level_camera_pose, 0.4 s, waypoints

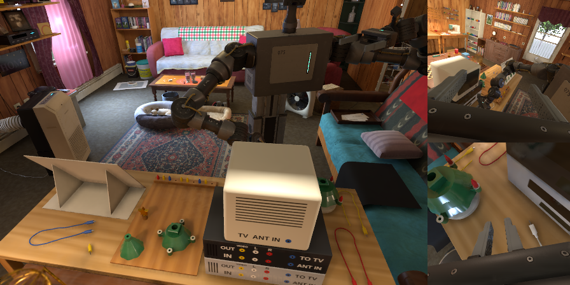R 242 728 785, 49 78 -39, -63 0 -78, 22. L 492 209 933, -95 13 -29, -29 0 96, 110. Camera 1600, -2 54 84, 100 3 0
R561682446549578461437500422022 L623552483405513471471500596110

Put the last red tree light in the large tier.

R524684459535578448417500444022 L623552483405514471471500596110
